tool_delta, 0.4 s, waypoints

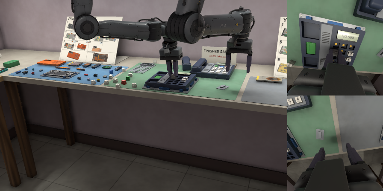R 374 393 1213, 0 100 1, 91 0 -42, 71. L 115 443 1354, 10 99 5, 91 -7 -42, 17. Base. Camera 494, -2 38 93, 100 6 0

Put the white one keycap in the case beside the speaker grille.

R500500500 L502501508507490500496 B500500500
